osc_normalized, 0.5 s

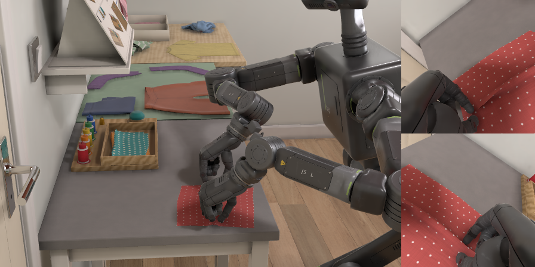R 449 125 794, 0 15 -99, 100 -1 0, 6, tips 16 32 123, 16 62 125, 7 43 73, -10 41 65, -21 39 59. L 466 292 792, -3 -15 -99, -98 18 0, 0, tips 16 -38 122, 16 -57 123, 7 -44 65, -10 -40 59, -21 -40 54. Base. Camera 613 1450 1478, -9 -92 -38, -100 9 0

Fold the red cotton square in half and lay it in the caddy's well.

[0.000, 0.000, 0.000, 0.000, 0.000, 0.000, 1.00, 0.003, 0.076, -0.022, 0.008, -0.079, -0.022, 0.001, -0.001, -0.040, 0.001, -0.001, -0.033, 0.004, 0.003, -0.028, 0.000, 0.000, 0.000, 0.000, 0.000, 0.000, 1.00, 0.004, -0.073, -0.020, 0.007, 0.067, -0.019, 0.001, -0.006, -0.005, -0.001, -0.012, -0.010, -0.005, -0.013, -0.003, 0.000, 0.000, 0.000]
